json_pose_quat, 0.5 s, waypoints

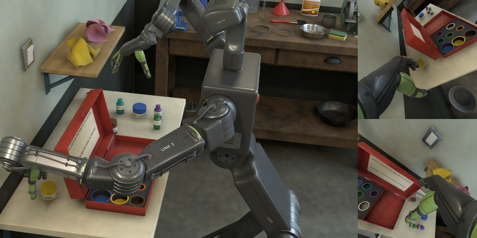R 360 -31 1194, 0 0 -100, 100 0 0, 96, tips 15 -12 123, 21 106 124, 4 106 125, -13 107 122, -28 104 102. L 532 394 1014, 0 0 -100, -13 99 0, 70, tips 15 -6 125, 23 -92 126, 6 -90 125, -10 -40 65, -21 -39 59. Base. Camera -25 1432 1965, 12 -84 -53, -98 -17 5
{"right": {"position": [0.360, -0.031, 1.194], "rotation": [0.000, 0.707, 0.707, -0.001], "gripper": 0.096, "thumb": [0.015, -0.012, 0.123], "index": [0.021, 0.106, 0.124], "middle": [0.004, 0.106, 0.125], "ring": [-0.013, 0.107, 0.122], "little": [-0.028, 0.104, 0.102]}, "left": {"position": [0.532, 0.394, 1.014], "rotation": [0.000, 0.063, -0.998, 0.000], "gripper": 0.070, "thumb": [0.015, -0.006, 0.125], "index": [0.023, -0.092, 0.126], "middle": [0.006, -0.090, 0.125], "ring": [-0.010, -0.040, 0.065], "little": [-0.021, -0.039, 0.059]}, "base": [0.000, 0.000, 0.000]}

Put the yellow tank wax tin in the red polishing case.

{"left": {"position": [0.553, 0.351, 0.964], "rotation": [-0.004, 0.049, -0.999, -0.002], "gripper": 0.075, "thumb": [0.015, -0.002, 0.124], "index": [0.023, -0.091, 0.125], "middle": [0.006, -0.091, 0.125], "ring": [-0.010, -0.040, 0.066]}}
